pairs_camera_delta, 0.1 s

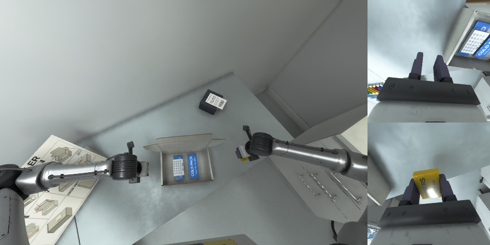R 303 155 684, 0 40 91, 97 -23 10, 44. L -191 217 599, 0 41 91, 100 -8 4, 27. Base. Head -6 66. Camera 789, 0 -41 -91

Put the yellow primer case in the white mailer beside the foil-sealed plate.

R: position x=-58 y=+24 z=-20 rotation rx=+0.0 ry=+1.8 rz=+4.1 grip=-3 | L: position x=-1 y=+0 z=+0 | base forward=+0 left=+0 turn_left=+0.0 | head pan=+0.1 tilt=-0.1
